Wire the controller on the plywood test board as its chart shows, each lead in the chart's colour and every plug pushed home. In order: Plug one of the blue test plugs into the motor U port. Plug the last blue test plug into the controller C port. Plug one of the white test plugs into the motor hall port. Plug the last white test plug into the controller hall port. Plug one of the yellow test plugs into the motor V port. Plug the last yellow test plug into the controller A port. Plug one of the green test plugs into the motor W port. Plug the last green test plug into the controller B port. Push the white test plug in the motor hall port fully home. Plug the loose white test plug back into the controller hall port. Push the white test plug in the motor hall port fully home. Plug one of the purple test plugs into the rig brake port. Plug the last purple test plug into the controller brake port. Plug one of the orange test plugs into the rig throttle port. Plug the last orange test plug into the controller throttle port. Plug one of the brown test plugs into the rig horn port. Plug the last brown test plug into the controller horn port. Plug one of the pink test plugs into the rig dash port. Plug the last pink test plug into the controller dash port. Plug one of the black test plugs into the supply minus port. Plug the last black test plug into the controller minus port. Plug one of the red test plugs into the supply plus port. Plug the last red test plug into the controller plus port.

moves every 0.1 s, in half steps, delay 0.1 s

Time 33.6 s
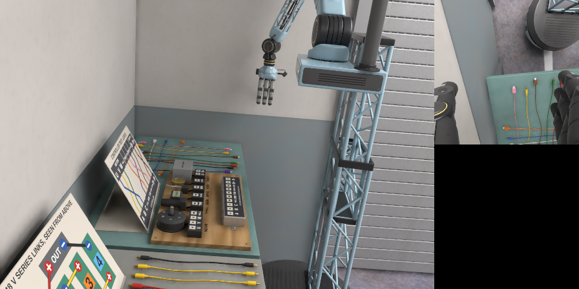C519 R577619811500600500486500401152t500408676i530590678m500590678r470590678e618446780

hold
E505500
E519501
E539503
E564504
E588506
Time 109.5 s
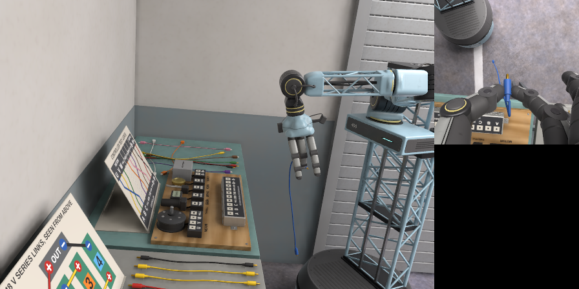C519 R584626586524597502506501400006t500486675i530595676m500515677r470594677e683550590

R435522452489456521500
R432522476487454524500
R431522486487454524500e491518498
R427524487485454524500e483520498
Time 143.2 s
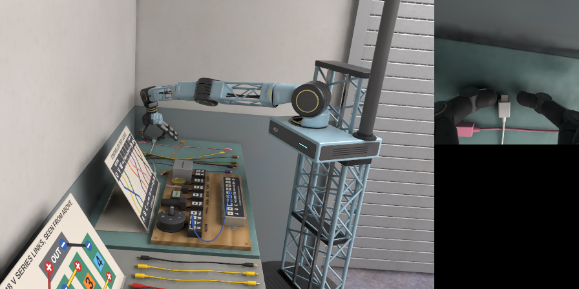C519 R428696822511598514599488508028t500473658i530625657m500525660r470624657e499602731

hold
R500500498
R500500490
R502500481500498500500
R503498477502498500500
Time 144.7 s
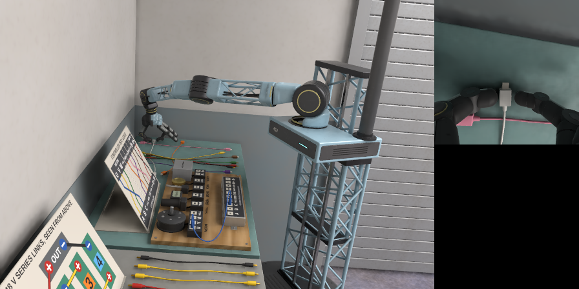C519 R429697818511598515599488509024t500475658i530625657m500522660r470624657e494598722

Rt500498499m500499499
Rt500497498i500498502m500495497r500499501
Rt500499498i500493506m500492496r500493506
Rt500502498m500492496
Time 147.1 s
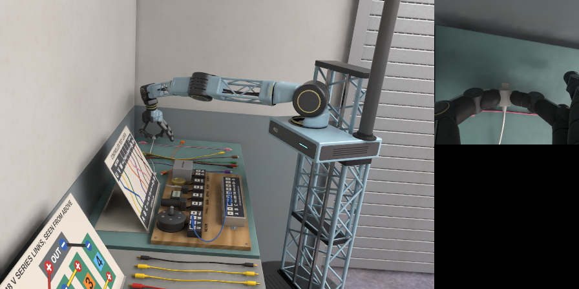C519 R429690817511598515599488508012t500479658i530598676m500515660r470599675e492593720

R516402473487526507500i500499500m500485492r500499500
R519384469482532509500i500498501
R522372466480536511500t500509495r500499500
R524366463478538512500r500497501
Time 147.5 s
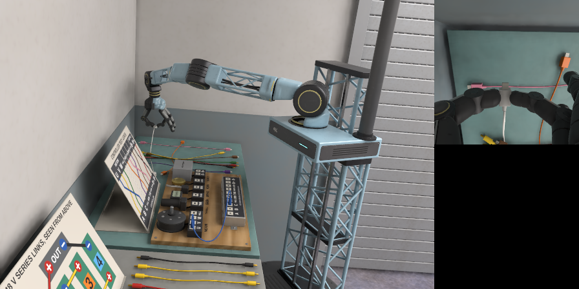C519 R431670812506600505600494492011t500479658i530597675m500514660r470598675e490576714

R523366461478540510500
R523368461478540510500
R522370455480540511500
R521376441482542513500
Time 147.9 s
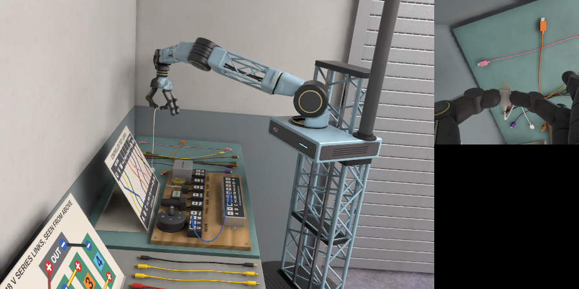C519 R436642804496599490593500464011t500479658i530595676m500514660r470595676e492553709

R519382427484546512500
R517386420487548514500
R517390418489548513500
R514394416489550513500
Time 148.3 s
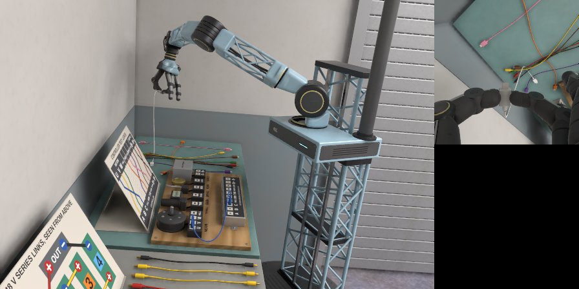C519 R440617789480597484576505435011t500479658i530595676m500514660r470595676e496530694

R514396416488550511500
R514398416488548511500
R515400418491546513500
R512406425491544513500
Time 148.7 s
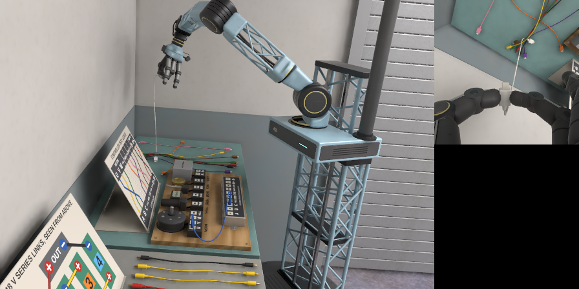C519 R442594771465593487546505411011t500479658i530595676m500514660r470595676e506510672

R512412429492542510500
R512434433491540506500t500509496
R517476434492538500500
R517532453496530493500e501514430
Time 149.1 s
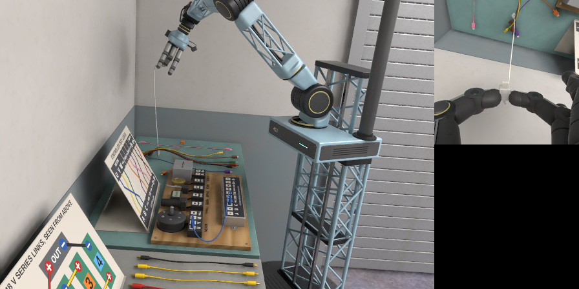C519 R445576756454589495515503401010t500480658i530595676m500513660r470595676e518497652

R512590483499516486500e465544467
R510626508499504480500e442560500
R513638518499500478500e437568513
R514636513501500479500
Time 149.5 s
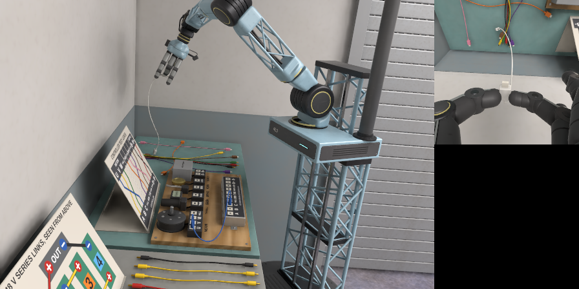C519 R448592751462592500500500400010t500480658i530595676m500513660r470595676e513504644

R513634509501498479500
R513634511501498479500
R514636515501500479500
R513636511501502479500
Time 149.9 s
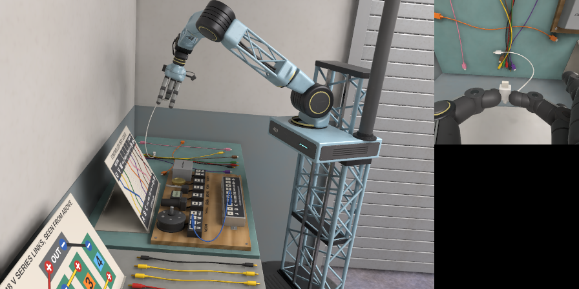C519 R451622753477597500501500400010t500480658i530595676m500513660r470595676e501520647

R513636511501502479500e449598517
R511626512502500481500e454596515
R511608510500500484500e465582517
R508586506501500487500e476564512
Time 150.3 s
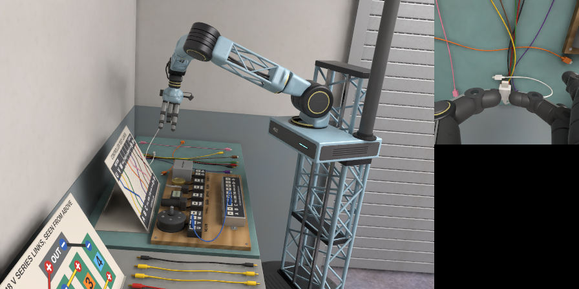C519 R455651756492600500501500400010t500480659i530595676m500513660r470595676e490540651

R507564504500500492500e484548510
R502540501501500496500
R502516501501500498500
hold
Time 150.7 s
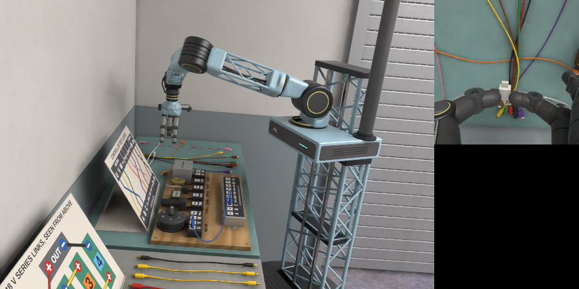C519 R456666757500600500501500400010t500480659i530595676m500513660r470595676e486551654

hold
Rt500510494m500487494
hold
B496500500
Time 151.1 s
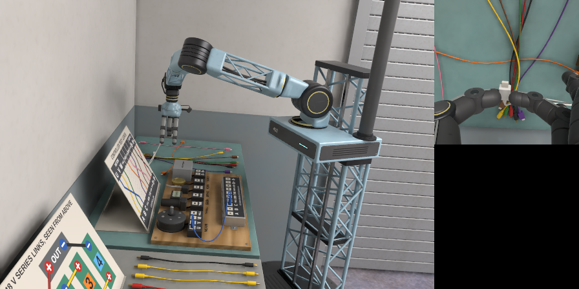C519 R456666757500600500501500400010t500480658i530595676m500513660r470595676e486552654

B489500500
B479500500
B470500500
B461500500
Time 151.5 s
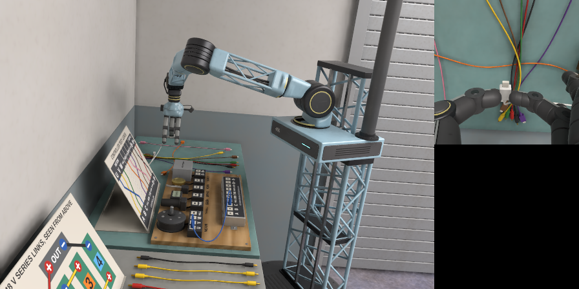C519 R459666759500600501501501400010t500480658i530595676m500514661r470595676e490552656

B454500500
B447500499
B441500499
B435500500
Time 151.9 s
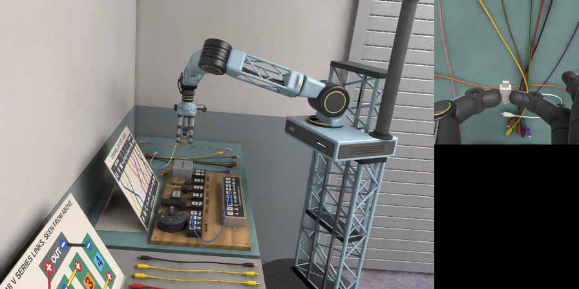C519 R478666767500600501501501400010t500480658i530595676m500514661r470595676e507552663

B432500500
B431500499
B430500499
B430500500
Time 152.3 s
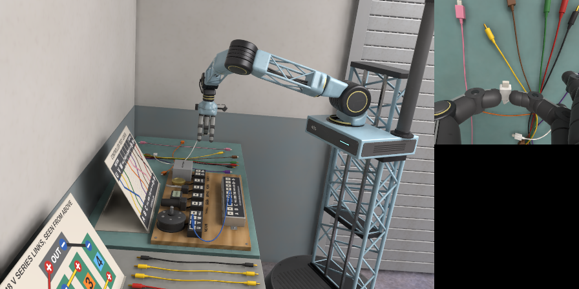C519 R504666779500600500500500400010t500480658i530595676m500514661r470595676e534552675

B433500500
B437500500
B441500500
B447500500
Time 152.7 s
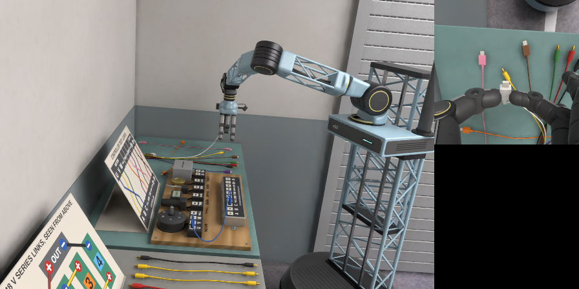C519 R531666790500600500500500400010t500480658i530595676m500514661r470595676e560552687

B454500499
Rm500486491 B462500499
B471500500
B480500500
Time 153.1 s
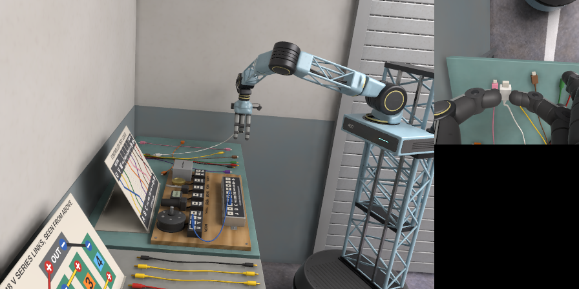C519 R550666799500600500500500400010t500480658i530595676m500514661r470595676e579552695

B490500500
hold
hold
hold
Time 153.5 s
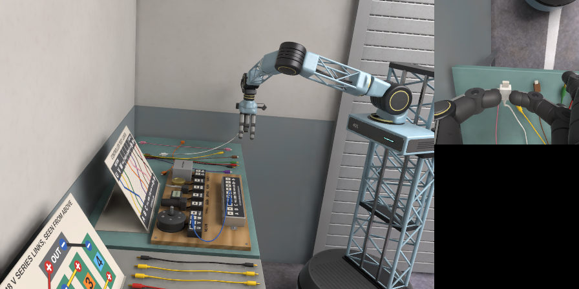C519 R555666801500600500500500400010t500480658i530595676m500514661r470595676e584552697

hold
R510512500500500508500
R518526498500500516500
R530540497500500525500
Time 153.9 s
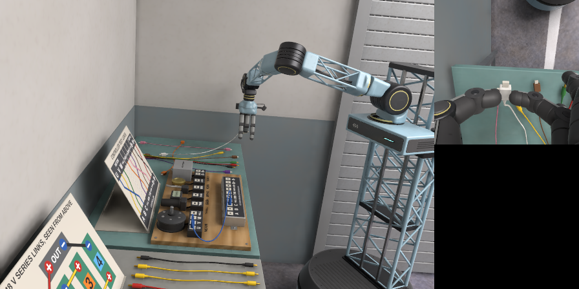C519 R555667801498600500500500400010t500480658i530595676m500514661r470595676e584551697

R536552497499500531500
R544562495499500535500e509464553
R546564495499500537500
R542568496499500539500
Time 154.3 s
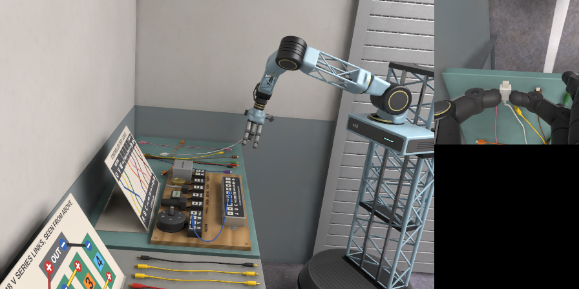C519 R562678800477597500500500400010t500480658i530595676m500514661r470595676e585545704

R534576496499500539500
R527586500499500539500
R519598501500498541500e479608580
R511600501498498542500e483622582
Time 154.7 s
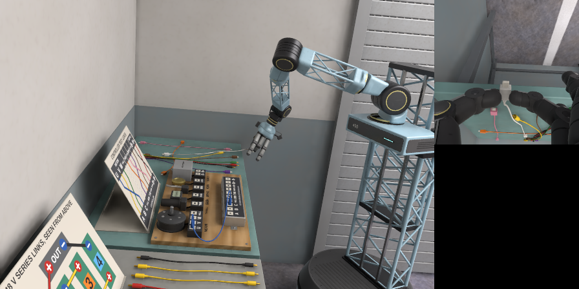C519 R568694799451587500500500400010t500480658i530595676m500514661r470595676e583552718

R500588502495496536500
R497568503493494531500e504584583
R492550502493494522500e511554578
R494532500495496514500
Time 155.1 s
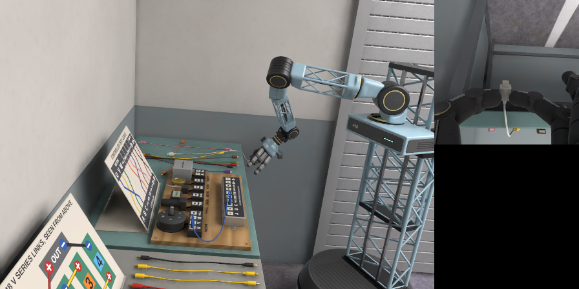C519 R568712799430572496503497400010t500480658i530595676m500514661r470595676e581574735

R498514499498498507500
hold
hold
hold
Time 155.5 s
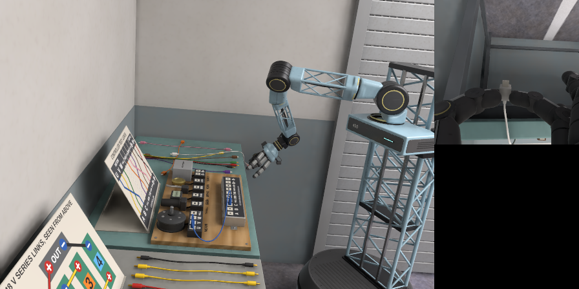C519 R567716799426567493505495400010t500480658i530595676m500514661r470595676e583578742

hold
Rt500507496m500489494
Rt500503499m500495498
R500498500t500499500m500501500
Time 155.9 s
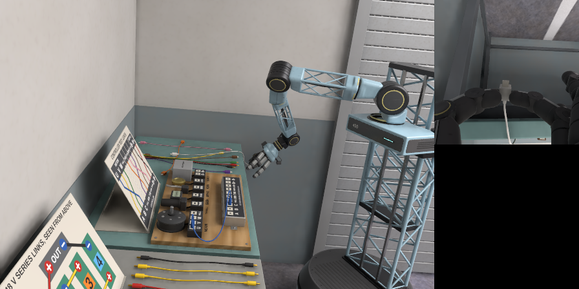C519 R567716799426567493505495400010t500480658i530595676m500514661r470595676e583578742

hold
Rt500499500
Rt500498500i500507497m500504500r500507497
Rt500495500i500517491m500507500r500516491
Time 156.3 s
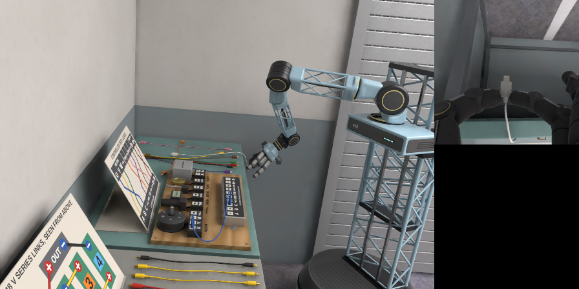C519 R567716799426567493505495400011t500480658i530595676m500514661r470595676e583578742

Rt500492500i500522486m500510500r500519489
Ri500520487m500509500r500516490
Ri500514490r500514489
Rt500499499i500508493r500510492
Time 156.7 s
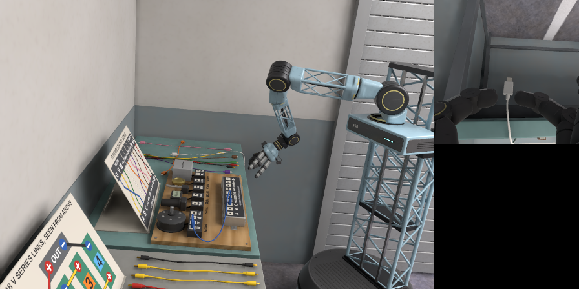C519 R567716799426567493505495400026t500473658i530615664m500523661r470614666e583578742

Ri500504497r500507494
Ri500503497m500500499
Rr500502498
Rt500500501
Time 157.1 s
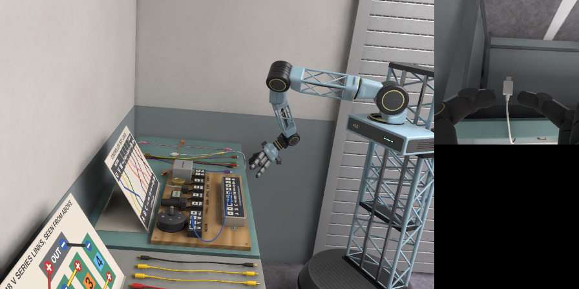C519 R567716799426567493505495400030t500472657i530621660m500526661r470623658e583578742

hold
R500498500
R511488501
R526478504500498500500
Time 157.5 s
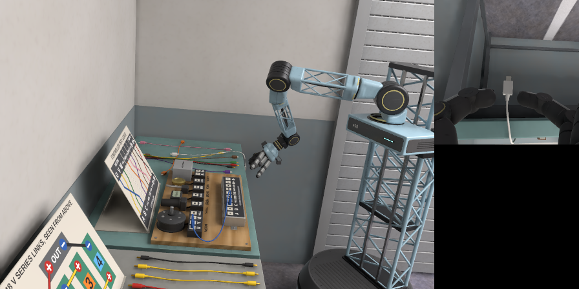C519 R567716799426567493505495400030t500472658i530622660m500525660r470624657e583578742

R528474514503490495500
R520474522505482488500
R510478524507478486500
R506480523507476486500
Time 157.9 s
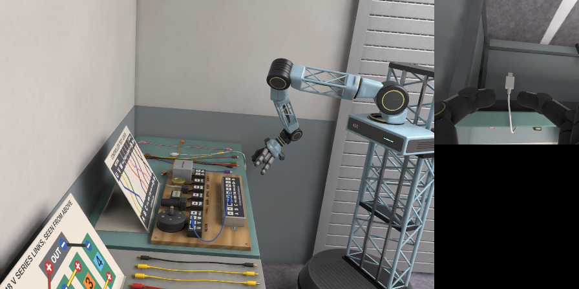C519 R572711802429570490512497401030t500472658i530622659m500526660r470625657e583575742

R503484520505480488500
R504490516504486491500
R502494508
hold
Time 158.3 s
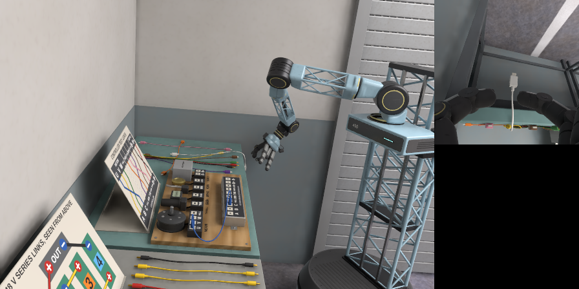C519 R574707806438576483526500403030t500472658i530622659m500526660r470625657e583574741

R500500500502500500500
R500500500
hold
Rt500494506m500506506
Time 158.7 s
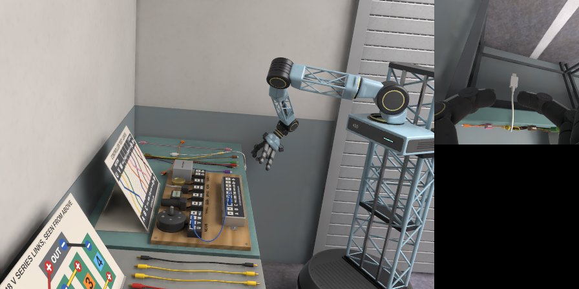C519 R574707806438577483527500404030t500472658i530622659m500526660r470625657e583574740

Rt500478516m500525517
Rt500457520m500548519
Rt500447513m500554511
Rt500455504m500536503
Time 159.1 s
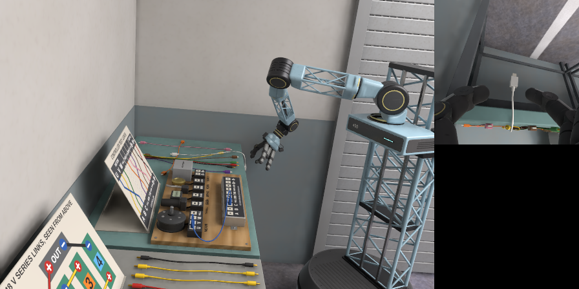C519 R574707806438577483527500404072t500454673i530622659m500549676r470625657e583574740

Rt500474498m500521498
Rt500487497
hold
Rt500500499m500501499
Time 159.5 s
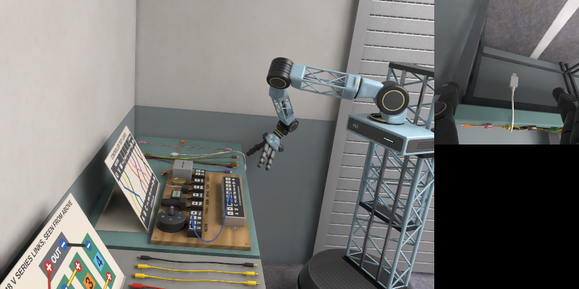C519 R574707806438577483527500404152t500410677i530622659m500589678r470625657e583574740

Rt500497498m500494502
Rt500517506m500485505
Rt500523508m500485505
Rm500485504
